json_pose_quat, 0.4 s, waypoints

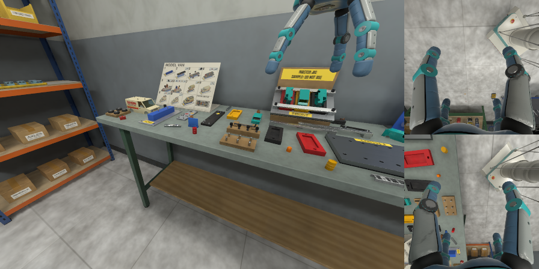R 349 -273 256, 0 0 -100, 0 100 0, 126, tips 0 -73 123, 72 0 123, 0 72 123, -72 0 123. L 335 396 167, 0 0 -100, 0 -100 0, 126, tips 0 73 123, 73 0 123, 0 -73 123, -73 0 123. Base. Head -18 28. Camera 158 -26 260, 84 -27 -47, -30 -95 0
{"right": {"position": [0.349, -0.273, 0.256], "rotation": [0.002, -0.001, 1.000, -0.001], "gripper": 0.126, "thumb": [0.000, -0.073, 0.123], "index": [0.072, 0.000, 0.123], "middle": [0.000, 0.072, 0.123], "ring": [-0.072, 0.000, 0.123]}, "left": {"position": [0.335, 0.396, 0.167], "rotation": [0.001, 1.000, 0.001, 0.002], "gripper": 0.126, "thumb": [0.000, 0.073, 0.123], "index": [0.073, 0.000, 0.123], "middle": [0.000, -0.073, 0.123], "ring": [-0.073, 0.000, 0.123]}, "base": [0.000, 0.000, 0.000], "head": [-0.307, 0.489]}

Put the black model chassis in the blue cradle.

{"right": {"position": [0.352, -0.276, 0.254], "rotation": [0.000, 0.000, 1.000, 0.000]}, "left": {"position": [0.341, 0.393, 0.166], "rotation": [0.000, 1.000, 0.000, 0.000]}, "base": [0.076, -0.002, -0.128], "head": [-0.306, 0.489]}
